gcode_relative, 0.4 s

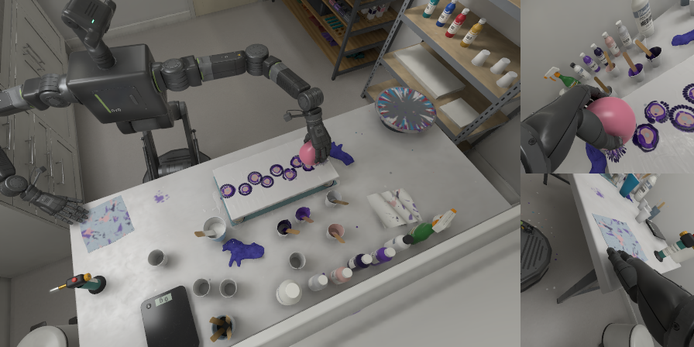R 337 -365 -13, 3 2 -100, 51 86 3, 29, tips 56 104 74, 26 143 97, 4 153 102, -17 145 98, -40 123 85. L 374 707 199, 0 -1 -100, -97 -25 0, 75, tips 16 0 124, 21 -90 125, 4 -91 125, -13 -86 122, -28 -86 109. Base. Camera 890 395 1097, -46 9 -89, 19 98 0

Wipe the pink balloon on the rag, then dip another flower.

T1 G91 G1 X0.0 Y0.0 Z0.0 A0.0 B0.0 C0.0 S14.3
T1 M100 (middle) -0.3 0.0 -0.9
T2 G91 G1 X0.3 Y0.9 Z-0.1 A0.0 B0.0 C0.0 S59.9
